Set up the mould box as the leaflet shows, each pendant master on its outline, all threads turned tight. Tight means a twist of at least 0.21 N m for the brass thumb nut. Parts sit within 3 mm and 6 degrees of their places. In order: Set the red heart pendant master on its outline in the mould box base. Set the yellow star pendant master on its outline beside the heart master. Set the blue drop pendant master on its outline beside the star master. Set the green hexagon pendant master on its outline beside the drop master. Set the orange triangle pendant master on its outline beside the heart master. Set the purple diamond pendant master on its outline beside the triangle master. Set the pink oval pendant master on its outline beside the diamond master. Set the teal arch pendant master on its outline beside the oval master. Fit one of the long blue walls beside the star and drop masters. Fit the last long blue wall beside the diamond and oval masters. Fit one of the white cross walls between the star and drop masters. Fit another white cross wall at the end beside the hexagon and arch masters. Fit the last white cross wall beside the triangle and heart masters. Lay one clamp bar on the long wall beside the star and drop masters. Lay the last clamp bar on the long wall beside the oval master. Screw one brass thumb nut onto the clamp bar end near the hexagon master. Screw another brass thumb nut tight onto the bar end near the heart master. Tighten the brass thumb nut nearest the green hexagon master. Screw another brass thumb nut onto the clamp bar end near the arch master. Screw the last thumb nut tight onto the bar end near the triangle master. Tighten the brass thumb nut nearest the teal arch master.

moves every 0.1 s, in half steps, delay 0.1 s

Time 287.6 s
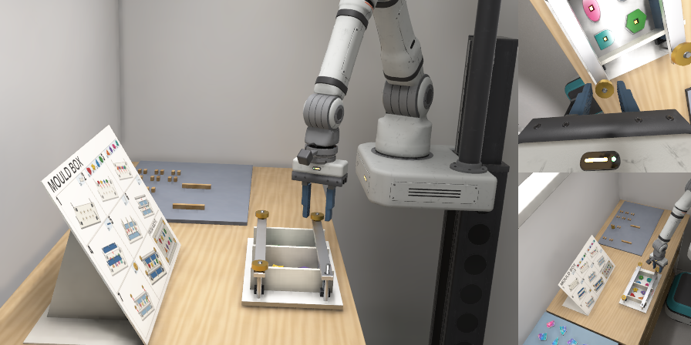C515 R535618585500600500408500539039e566482628

R478452516500498500500
R457450533500492500496
R431464550500478500500
R414482563500460500500
R405496568500438500500
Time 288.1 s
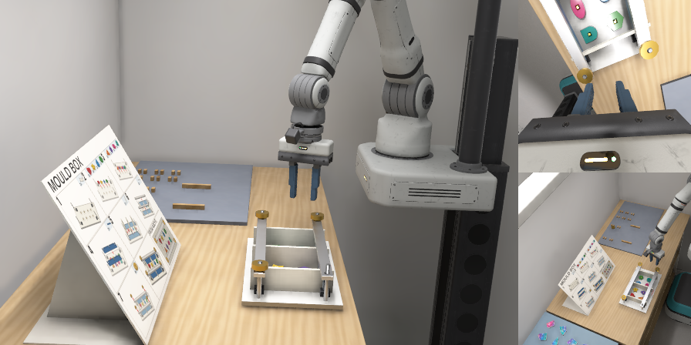C515 R526609592500600500405500530035e565477636

R404500570502420501500
R406500569502406501500
R408500568502398501500
R408500568500396500500
R408500568500396500500
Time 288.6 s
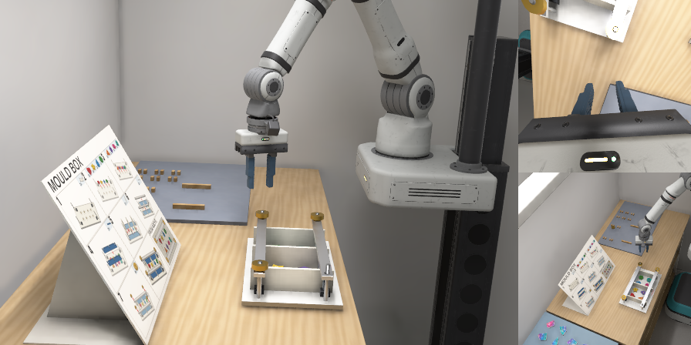C515 R502609609501600501409501458035e554479644

R408500568499396502500
R408500568499396502500
R406500567502398501500
R408500568502398501500
R409500566502396501500
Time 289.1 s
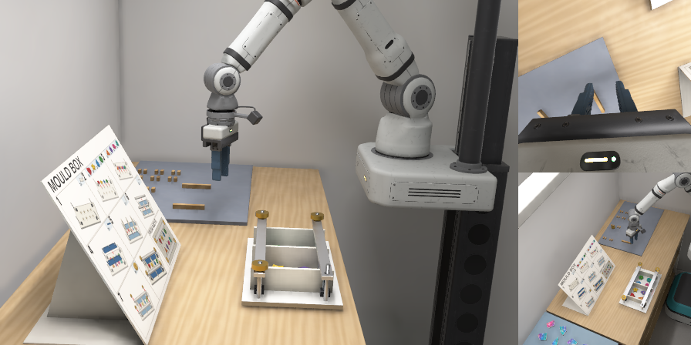C515 R476609627501600501483501401035e539486653

R408498568500396500500
R408500568500396500500
R408500568500396500500
R408500568500396503500
R408500568500398503500
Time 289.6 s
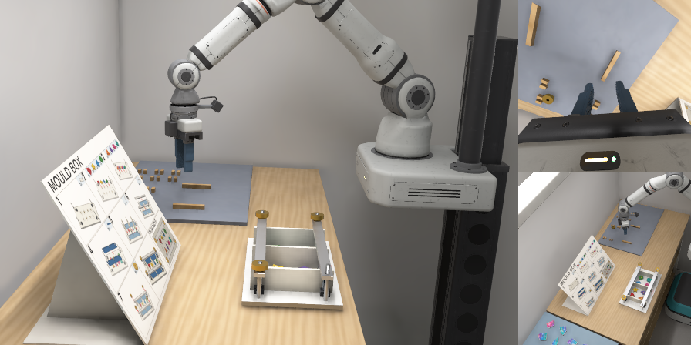C515 R453609644501600500566500425035e527496661

R408506568499402502500
R406514569500410500500
R408526568502426501500
R411538563502446501500
R426558554500468503500
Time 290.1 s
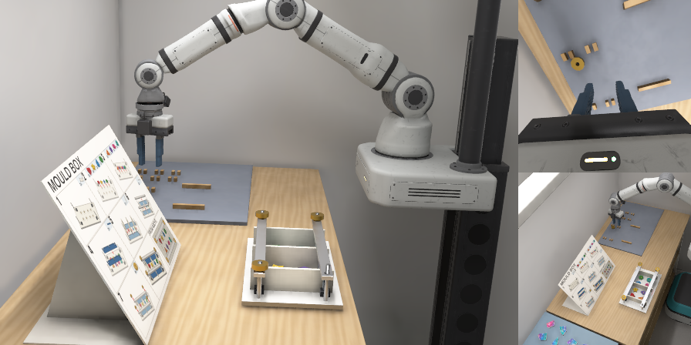C515 R430613660501600501599499485035e513514669

R442574543499484502500
R466570524
R486550509502498501500
R497524500
hold
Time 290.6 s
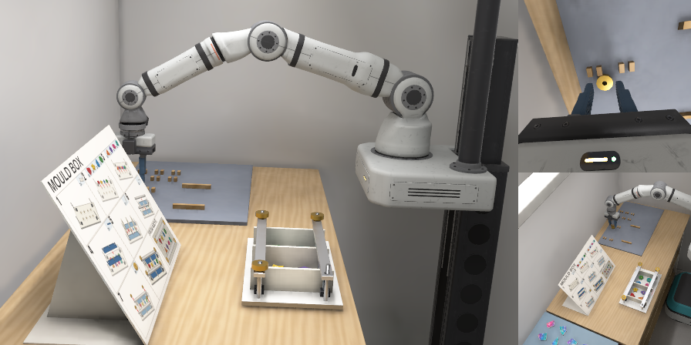C515 R421627666501600501600499493035e506529672

hold
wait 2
R500500500
R500508500500500500507
R500522497
R501528496
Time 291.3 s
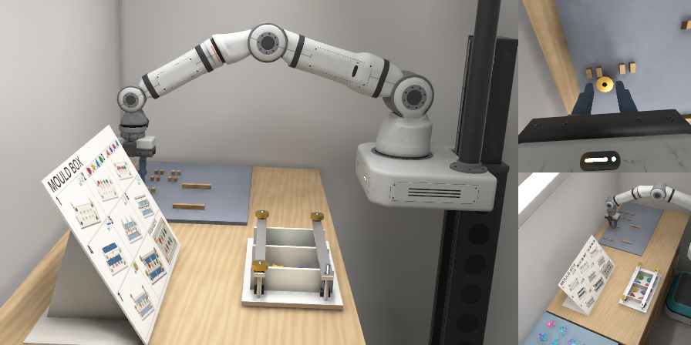C515 R421629666500600501600500493038e505531671

R501526496
R501518498
hold
hold
hold
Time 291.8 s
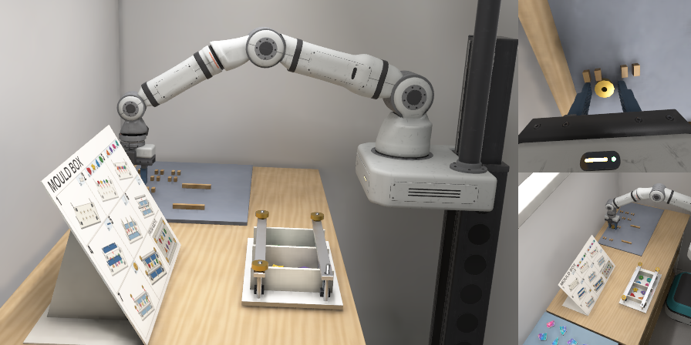C515 R421633665500600501600500493042e505533671

R500498500500500500460
R500500500500500500460
R500500500500500500460
R502500501500500500467
hold
hold
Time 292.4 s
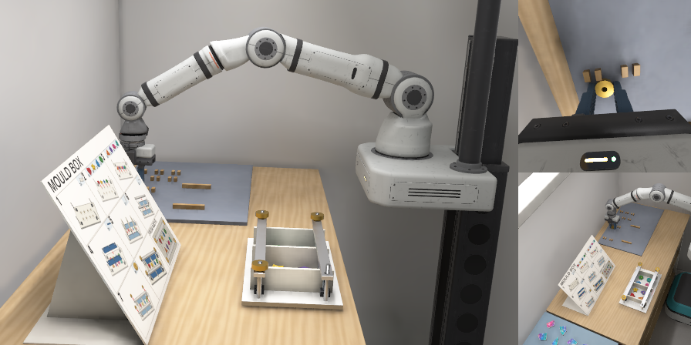C515 R421633665500600501600500493027e505533671

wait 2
R500482500
R501464498
R506434492
R517418481
R532414454500496500500
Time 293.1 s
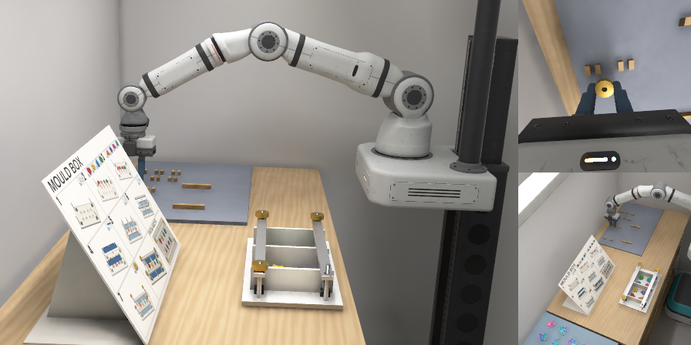C515 R422625665500600501600500492027e506529671

R554428430498490499500
R565450411498480499500
R570468405500472500500
R573484402500462500500
R574492400500454500500
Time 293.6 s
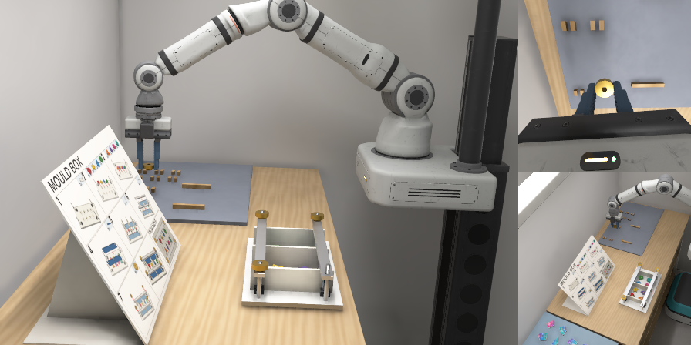C515 R438611643500600501599500511027e518507660

R573496402500446497500
R573498402500442497500
R573500402500438500500
R574500400499438502500
R574498400500438500500
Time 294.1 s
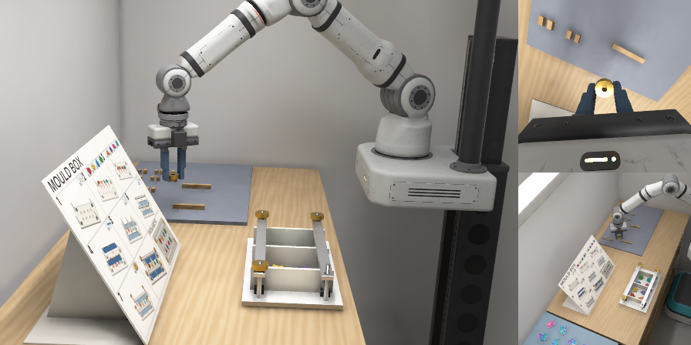C515 R457611619500600501581500558027e528499648

R571498401498440499500
R571500401498440499500
R573500402500438500500
R574498400500438500500
R574498400500438500500
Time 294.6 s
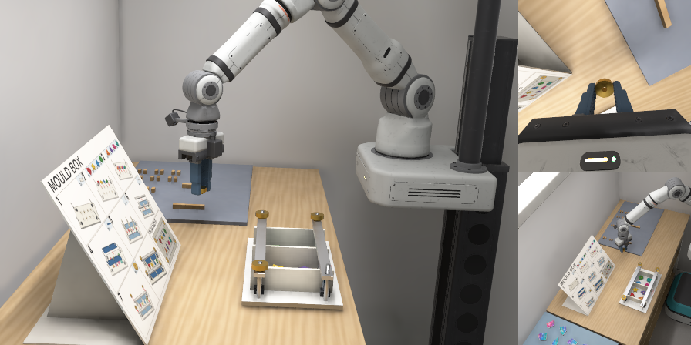C515 R473610597500600501545499589027e536496638

R573498402498440499500
R573500402500440500500
R573500402500438500500
R574500400500438500500
R573498402498438499500
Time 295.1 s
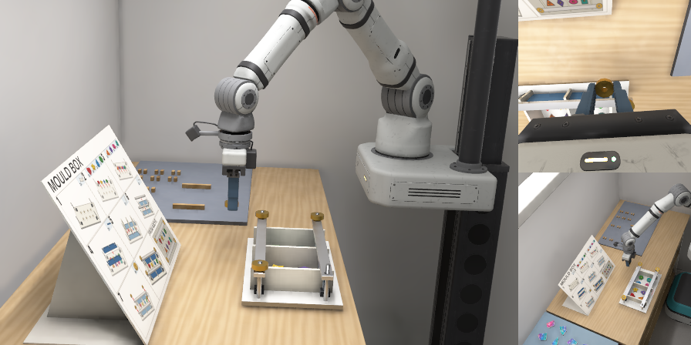C515 R491610573500600501493499600027e545496626

R573498402498440499500
R571498401498440499500
R574500400500440500500
R574500400500442500500
R574500400500444500500
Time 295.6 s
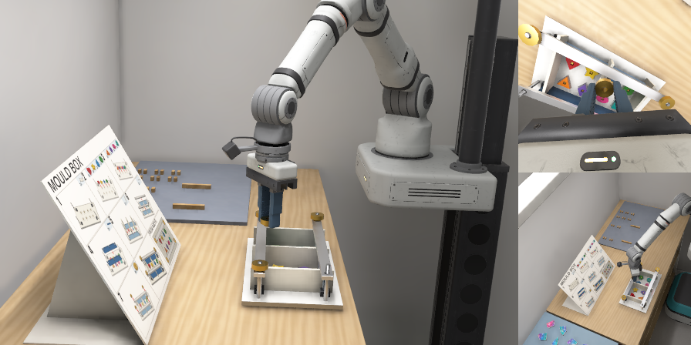C515 R510610548500600501444499583027e554500614

R573500402498452499500
R573500402498462499500
R571500404498474499500
R567504410500482500500
R550514432
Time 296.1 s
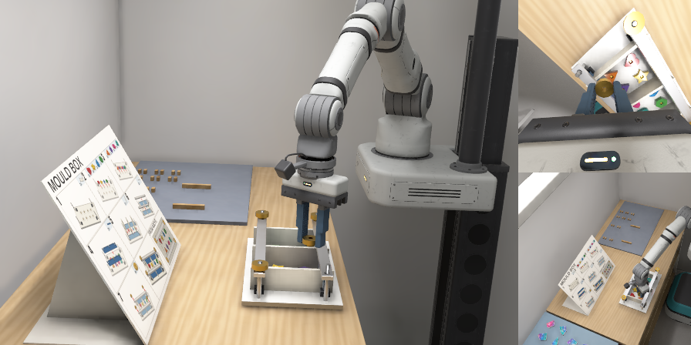C515 R530611522500600501419499558027e565512598

R530520458
R512514484498500499500
R504504495
hold
hold
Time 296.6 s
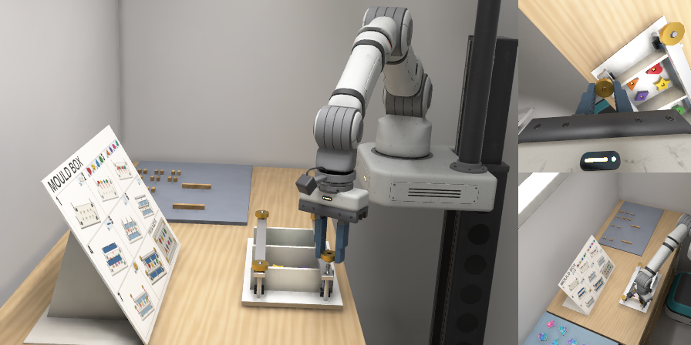C515 R534613516500600500418500557027e567517595

R497504500
R499506502
R499508502
R499506502
R499506502
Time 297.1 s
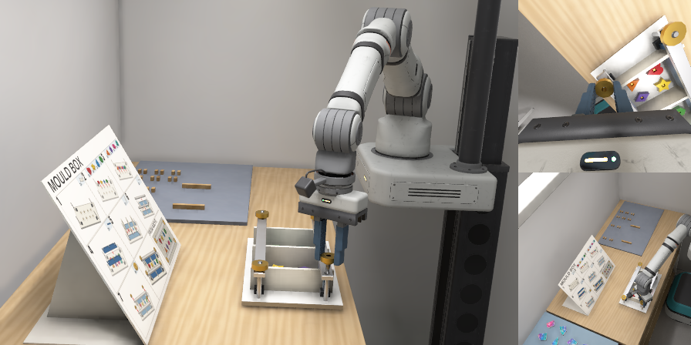C515 R534615516500600501418500557027e566517595

R500506500
R500506500
R500508500
hold
hold
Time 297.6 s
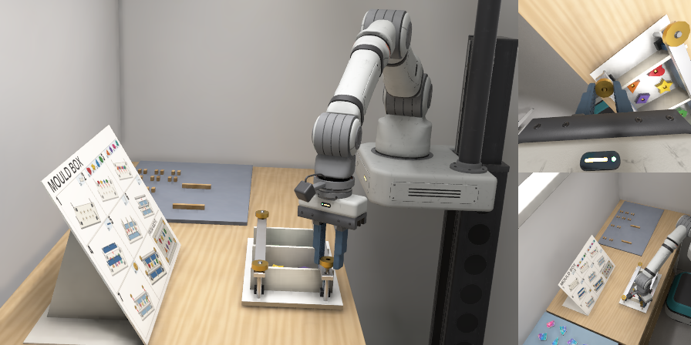C515 R534617517500600501418500557027e566518594

hold
R500504500
R500508500
R500510500
R500508500
R500506500
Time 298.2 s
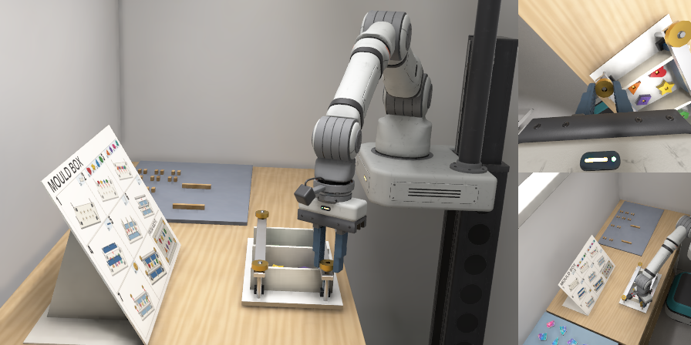C515 R534618516501600500418500557027e566519594

R500504500502508501500
R500504500502546501500
R499504502500590500500
R499504502500616500500
R499504502500622500500
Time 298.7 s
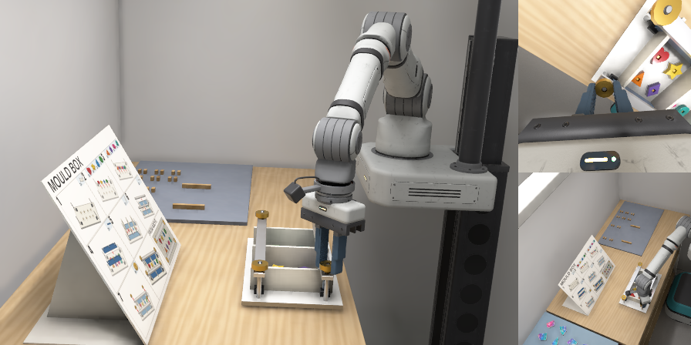C515 R534618516500600500455500589027e566519594

R498504503502622501500
R498504503502624501500
R496504505500624500500
R498504506501624498500
R498504506501624498500
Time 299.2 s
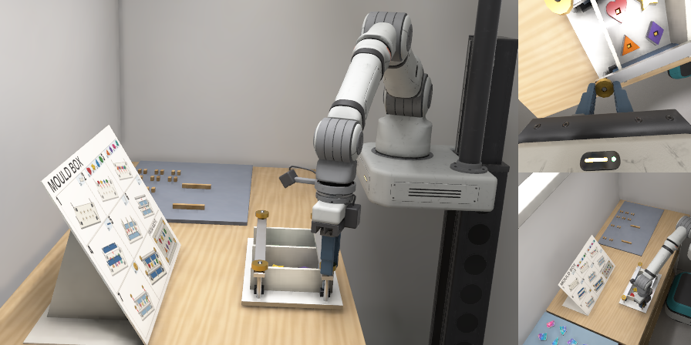C515 R534619516500600500555500584027e566519594

R497502508501624498500
R498502509503624500500
R500502510503624500500
R500502510501622498500
R503502510501622498500
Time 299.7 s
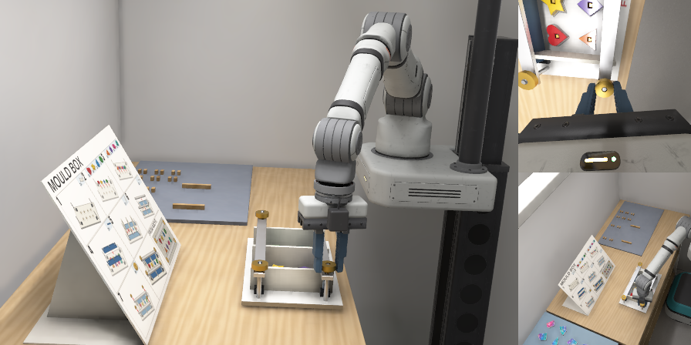C515 R533619515499600499600501495027e566519594

R503502510501624498500
R503502510502624497500
R506502509502624497500
R506502509502624497500
R507502508502624497500
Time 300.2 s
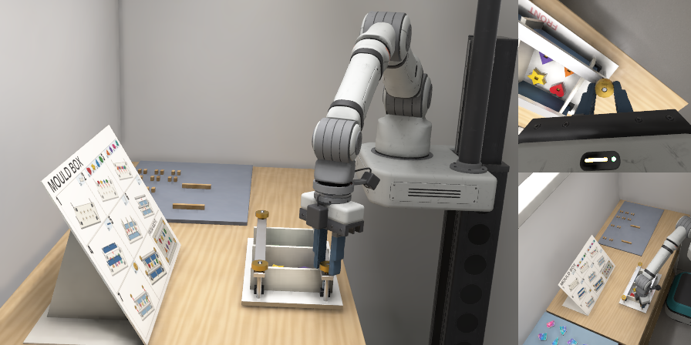C515 R533619516499600500554500416027e566519594

R507502508500622497500
R506502505500622497500
R506502505500622497500
R508502503500624497500
R506502502500624497500
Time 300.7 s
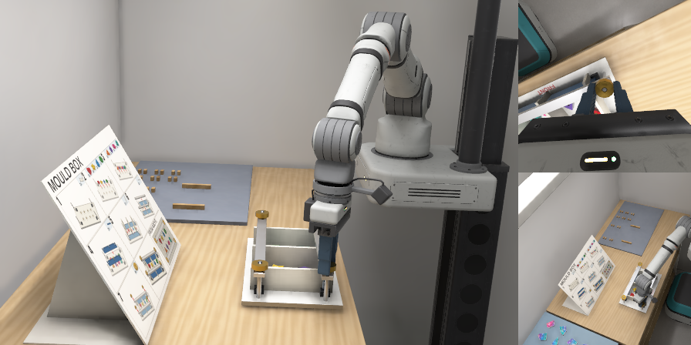C515 R533619516499600500455500411027e566519594

R506502502500624497500
R506502502500622497505
R504502501498622499500
R504502501498616499500
R503502500500578500500
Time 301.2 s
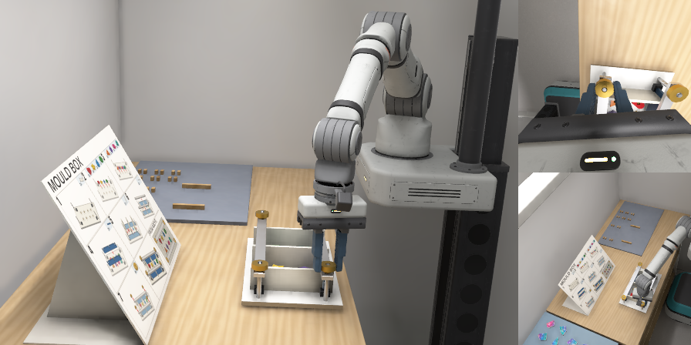C515 R533619516499600500400499495027e566519594

hold
hold
hold
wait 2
R502502501501454498510
R502502501501408498508
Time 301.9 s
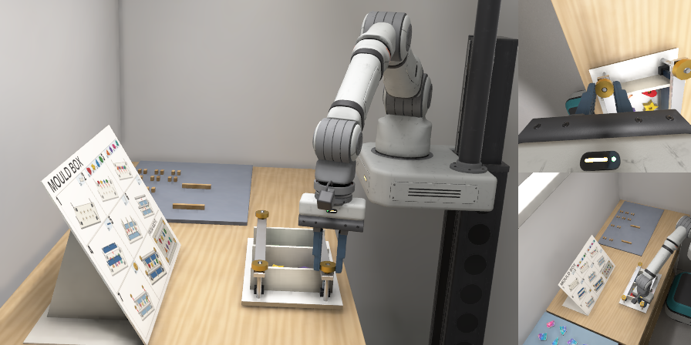C515 R533619516499600501401499510027e566519594

R502502501500380500500
R500498500500378500500
R500498500500378500500
R500500500500378500500
R500500500500378500500
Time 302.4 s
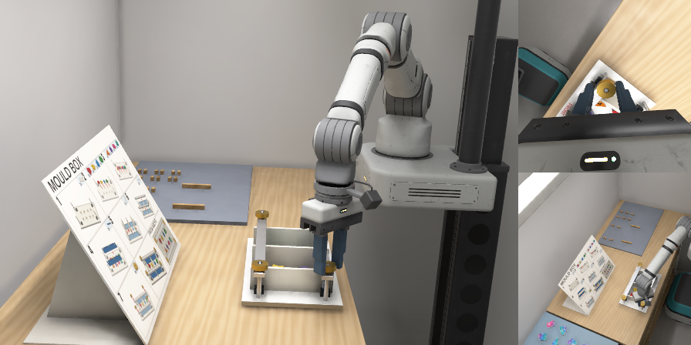C515 R534619517500600501433500426035e566519594

R500498500500378500500
R500498500500378500500
R500500500500378500500
R500500500500378500500
R500500500500378500500
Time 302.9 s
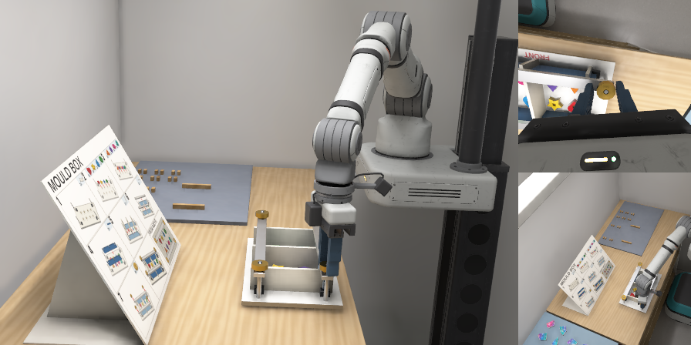C515 R534619517500600500530500405035e566519594

R500500500500378500500
R500500500500378500500
R500500500500378500500
R500500500502378501500
R500500500502378501500
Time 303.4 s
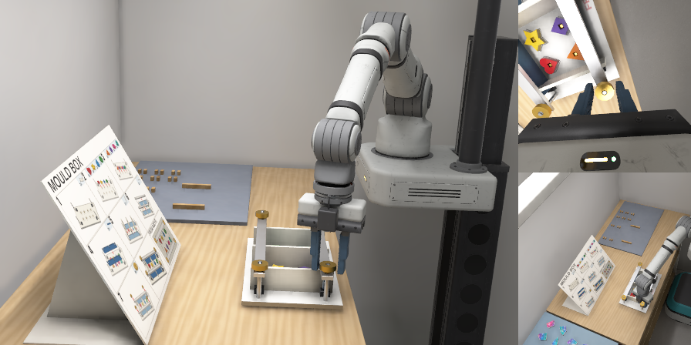C515 R534619516500600500598500479035e566519594

R500500500500378500500
R500498500500378500500
R499498502500378500500
R502498501500378500500
R500500500500378500500
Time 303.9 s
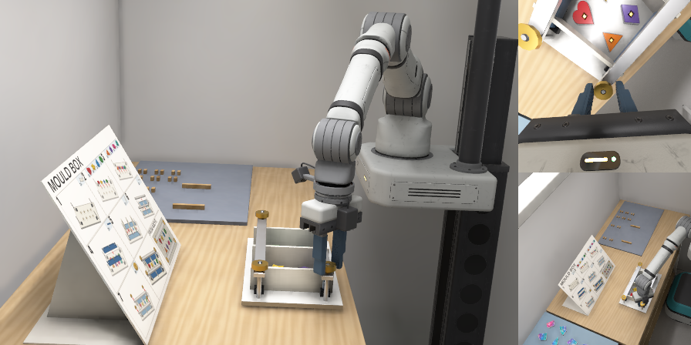C515 R534619517500600501567499574035e566520594

R500500500500378500500
R500500500500392500489
R500500500500470500500
R500500500500558500500
R501500506500612500500
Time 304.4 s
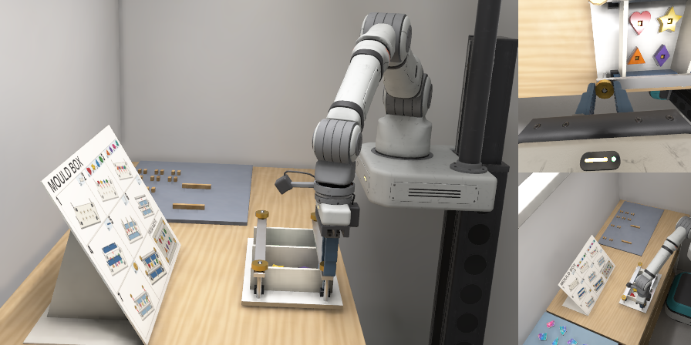C515 R534619516500600501516499599027e566520594

R501500506500624500495
R501500506500624500500
R501500506501624498500
R501500506501626498500
R501500506501626498500
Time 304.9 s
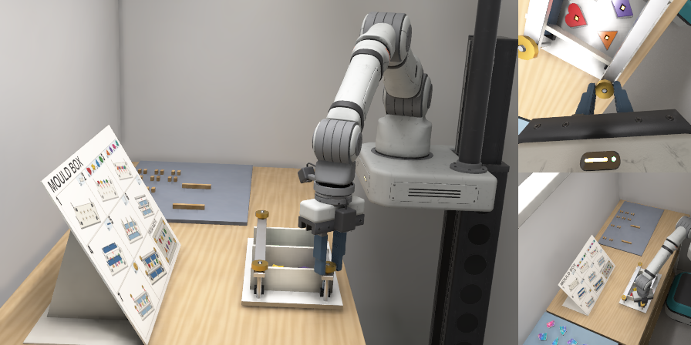C515 R533619516500600500593500536027e566520594

R501500506501624498500
R502498507501624498500
R502498507501626498500
R502498507501626498500
R502498507501624498500
